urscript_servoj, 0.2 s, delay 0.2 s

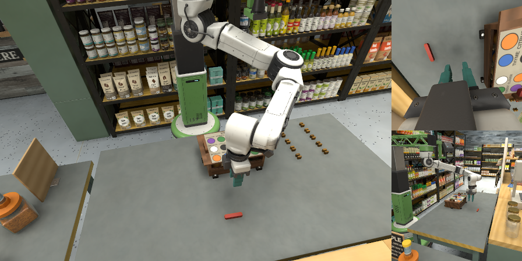R joints -51 75 96 90 -75 -85 51, 813 19 92, 0 0 -100, -100 2 0, 28. Torso joints 507. Base. Camera 1214 -148 689, -75 9 -66, 17 98 -7
servoj([-0.8882, 1.3038, 1.6674, 1.5722, -1.3057, -1.4810, 0.8842])
rq_move(180)
set_torso([0.507])
set_base([0.000, 0.000, 0.0000])

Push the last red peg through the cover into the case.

servoj([-0.6306, 1.2636, 1.6234, 1.2058, -1.3024, -1.4190, 0.9983])
set_base([0.000, 0.000, -0.0001])
